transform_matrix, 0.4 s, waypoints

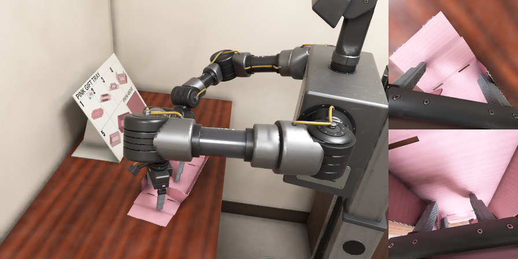R 511 26 17, 1 55 -83, -100 2 0, 66. L 513 136 27, 9 0 -100, 63 -78 6, 108. Base. Camera 166 918 830, 23 -81 -54, -95 -31 6
right matrix: -0.014 -1.000 0.013 0.511 -0.835 0.019 0.551 0.026 -0.551 -0.003 -0.835 0.017; gripper: 0.066
left matrix: 0.775 0.625 0.091 0.513 0.628 -0.778 -0.001 0.136 0.070 0.058 -0.996 0.027; gripper: 0.108
base: 0.000 0.000 0.000

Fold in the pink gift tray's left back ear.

right matrix: -0.005 -1.000 0.007 0.511 -0.841 0.008 0.540 0.025 -0.541 -0.003 -0.841 0.012
left matrix: 0.787 0.612 0.084 0.507 0.614 -0.789 0.001 0.145 0.067 0.050 -0.996 0.032; gripper: 0.110
base: 0.000 0.000 -0.001
